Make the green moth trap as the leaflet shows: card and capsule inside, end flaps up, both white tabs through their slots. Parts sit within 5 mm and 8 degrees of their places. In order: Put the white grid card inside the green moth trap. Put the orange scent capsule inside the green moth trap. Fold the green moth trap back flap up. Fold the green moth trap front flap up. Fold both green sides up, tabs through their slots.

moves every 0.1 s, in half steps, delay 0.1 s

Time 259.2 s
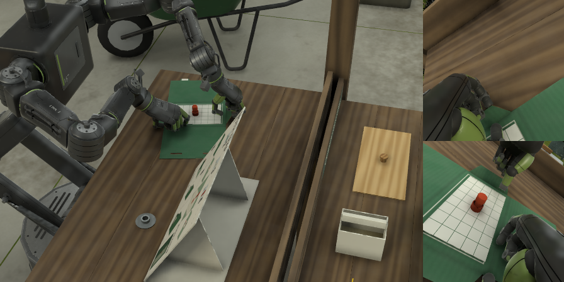C541 R456814625507599514600494494028t516517607i516577608m506544574r490540566l479539560e407758546 L499809633484599501401484504013t517472606i517433608m506456575r490460566l478461560e458738704

L481494500
Rt499503499 L478496500499500502500i500505498
L477498499499502504500
R501506498 L478500500501502510500i500503499
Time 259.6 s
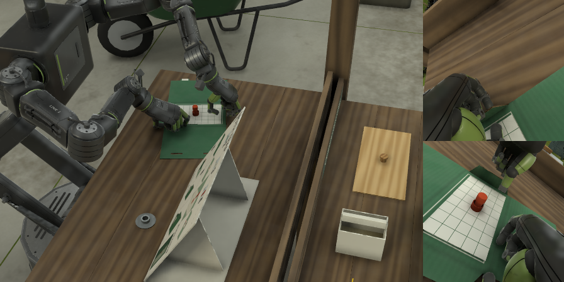C541 R456814625507599514600494494028t516517606i516577608m506544574r490540566l479539560e407758546 L495809633483599501402483505012t517472606i517434607m506456575r490460566l478461560e458738706

L478504500501500513500
L478506500500500514500e501500496
Rt498502499i500499500 L478510500500500514500
R500506500 L483514501501500510500
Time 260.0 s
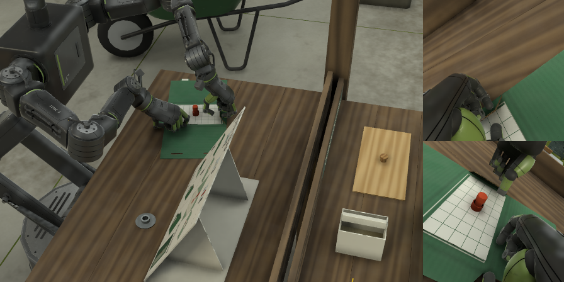C541 R455814625507599514600494494027t516518606i516577608m506544574r490540566l479539560e407758546 L491810633473596501404473505012t517472606i518435607m506456575r490460566l478461560e458738705

L486516500
R498506499 Li500501500
Rt499501499
Li500500501
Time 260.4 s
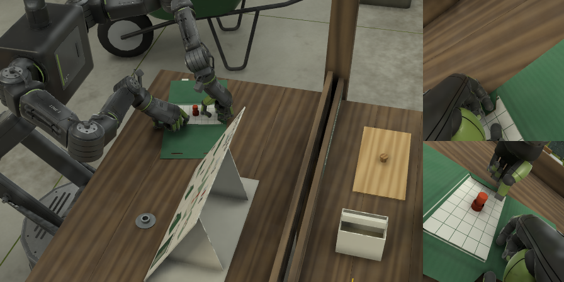C541 R455814625507599514600494494026t516518606i516576608m506544574r490540566l479539560e407758546 L490812633472596501404472505011t517472606i518436607m506457575r490460566l478461560e458739705

Rt499500500 Li499499501
Ri500499500 Li499499502
Li499498502
Rt499499500
Ri500500499 L496498502t500503500i499494502
R497502498 L494484501500500493500i499493502
R494498498i500501500 L497470501499500483500i499493501
R493490500 L512462500498500477500
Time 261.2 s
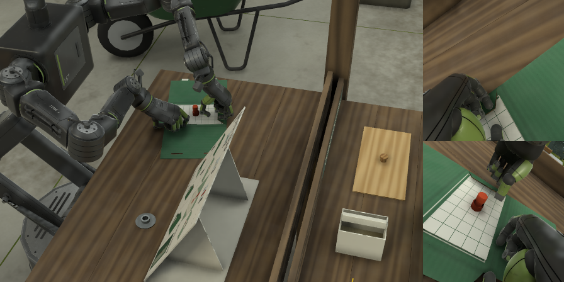C541 R455814625507599514600494494026t515518606i516576607m506544574r490540566l479539560e407758546 L490809633478597501403478505017t517475606i517429608m506456575r490460566l478461560e457737706

R493482500t500499500 L519466500498500477500i499498500
R494486501t501499500 L512480500i500501500
L504492501501500496500i500503500
hold
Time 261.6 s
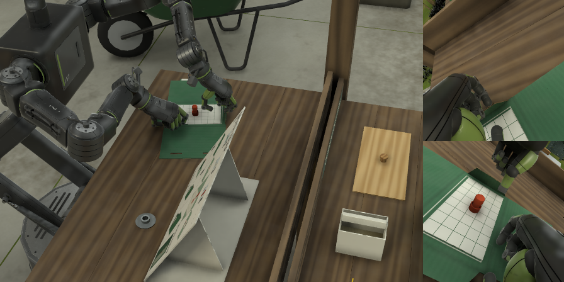C541 R454812624507599514600494494027t516518606i516576607m506544574r490540566l479539560e407757546 L493804633488599500401488505018t517475606i517428608m506456575r490460566l478461560e457734707

Li500502499
L497498501
hold
R496498502
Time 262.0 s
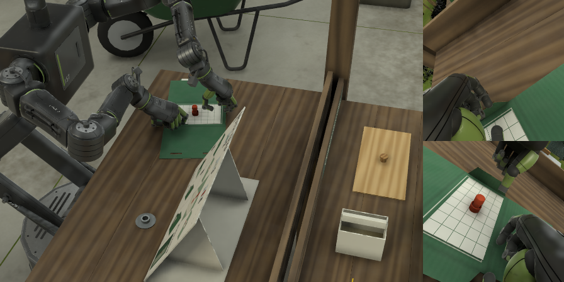C541 R454812625507599514600494494028t516517606i516576607m506544574r490540566l479539560e407757546 L493804633488599501401488505017t517475606i517431607m506456575r490460566l478461560e457734707

L496498502
hold
L497498501
hold
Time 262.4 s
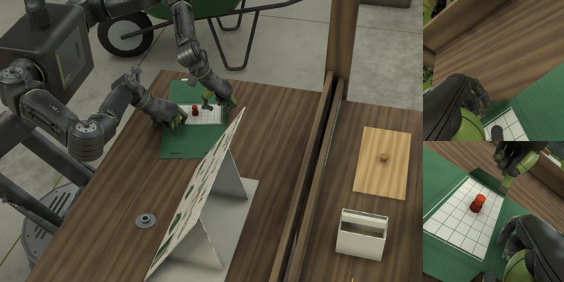C541 R454812625507599514600494494028t516517606i516576607m506544574r490540566l479539560e407757546 L493804633488599501401488505017t517475606i517431607m506456575r490460566l478461560e457734707

R499496502 Lt499503500i499497500
R492486516497500498500 L501494524496500499500t498507500i499493500
R482470538491500496500 L505490558491498496500e493492569
R477470557489498495500 L507488581486496493500t500505500e487494589
R478484567489498495500 L508492584486496493500t500502500e483502592
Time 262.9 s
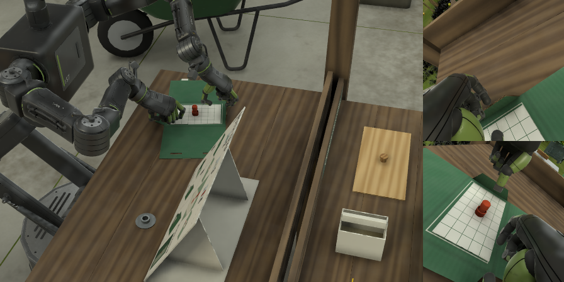C541 R451807633510599508599490495028t516517606i516576607m506544574r490540566l479539560e413754553 L494803646492599493400492504027t516482606i516424607m506456575r490460566l478461560e455733719

R477496568488500497500 L506504575487498494500e481512583
R478500567489500495500 L506516564491498496500
R483508556492500497500 L502530544494498498500
R489514543494500498500 L499540521
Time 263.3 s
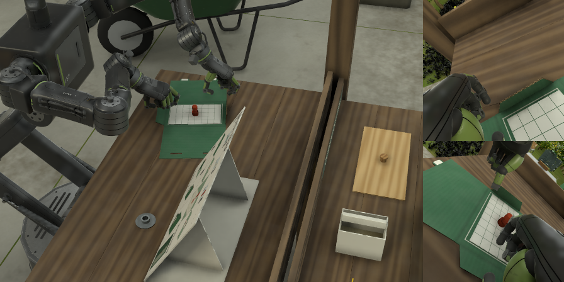C541 R447808646512599501599488496028t516517606i516576607m506544574r490540566l479539560e423754570 L495807657494599486400495503027t516483606i516424607m506456575r490460566l478461560e452736735

R495520526497500498500 L498540506
R497524508 L498530499
R498522499 L497518498
R498516499 L497514498
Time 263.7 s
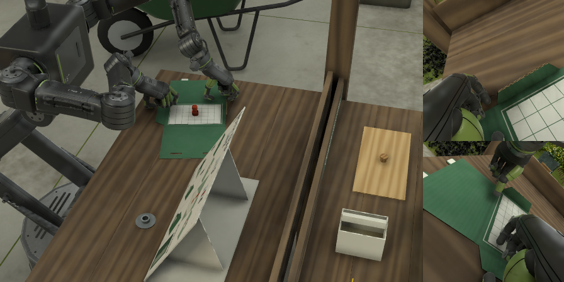C541 R447814649513599500599487496028t516517606i516576607m506544574r490540566l479539560e424757575 L495814658494599487400495503027t516483606i516424607m506456575r490460566l478461560e452741735

R498508499 L496508499
hold
L500504500500500500500
hold
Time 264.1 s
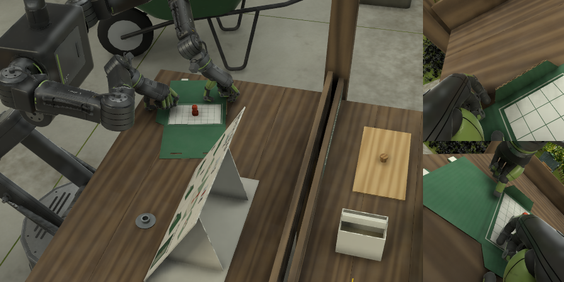C541 R447814649513599500599487496027t515518606i516576607m506544574r490540566l479539560e424758575 L495814658494599486400495503027t516482606i516424607m506456575r490460566l479461560e452741735

hold
R504504498t502499500 L494506501
R511504498t502499501 L490506501
R516502498 L486508500501500498500
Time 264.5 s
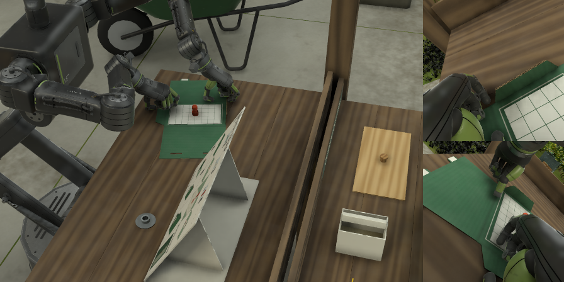C541 R448814649512599500599488496027t516518606i516576607m506544574r490540566l479539560e424757575 L495815658495599486400495503026t516481606i516424607m506456575r490460566l478461560e452741735

R513502499 L486508500499502497500t500503500
R509500497 L486508500499502497500t500504501
R508498498 L490508501501500498500t500505501e500496500
R508494498 L493508500501500498500t500506501
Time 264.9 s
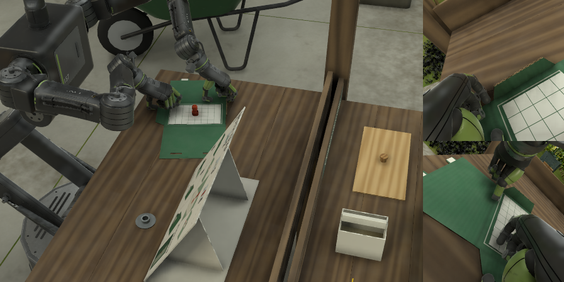C541 R449813649512599500599488496030t517515608i516576607m506544574r490540566l479539560e424757575 L493814658497599486400497503026t516480606i516422608m506456575r490460566l479461560e452741736

R507490497t500502499e499502494 Lt500506501
R504490498t500503498 Lt500502501i500501500
Lt500498500i500504499m500500498r500500498l500500498
R503494499t499504497 Lt500495499i501506498m500500497r500500497l501500497
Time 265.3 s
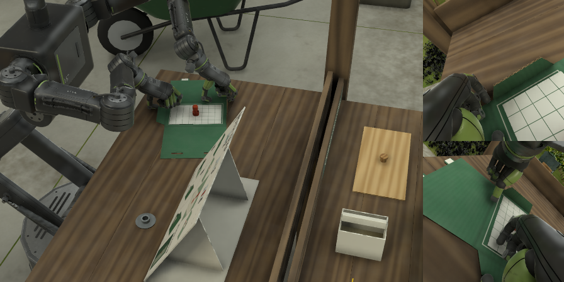C541 R450813649512599500599488496030t517515608i516576607m506544574r490540566l479539560e424757575 L493814658497599486400498504028t516481606i516421608m506456574r490460566l478461560e452741736

Lt500495499m500500497
Rt499504497 Lm500500497r500500497l501499497
Lt500498500i501506499m500500497r500500497
Lm500500497l501500498
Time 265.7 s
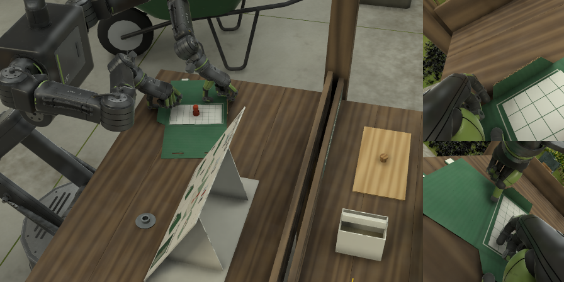C541 R449813649512599499599488496028t516517607i516576607m506544574r490540566l479539560e424757575 L494815658498599486400498503025t517478605i516421607m506456570r490460562l479460556e452741736

Lt500500501i501505499m500500497r500500497l500500498
R506492499 Li500505500m500500497l500500498
R506488499 Li500504500m500500497r500499498
R507486497 Lt499501501m500499498l500499499
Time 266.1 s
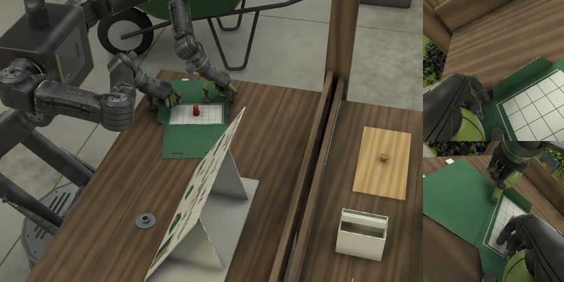C541 R449812649513599499599487496028t516517607i516576607m506544574r490540566l479539560e424757575 L494814658498599486400498503024t517478606i516421607m506456566r490460559l479460554e452741736

R507486497
Rt500503497 Lm500500501r500499500
Ll500500501
hold
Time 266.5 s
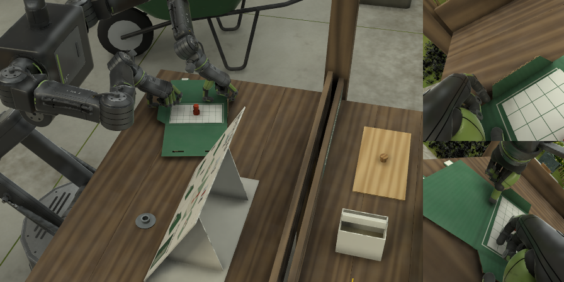C541 R450811649513599500599487496027t516518606i516576607m506544574r490540566l479539560e424756574 L494814658498599486400498503024t517478606i516420608m506456567r490459559l478459554e452741736

hold
R507494500 L491510499
R508494498
R508494498
R508494498 L488510500
hold
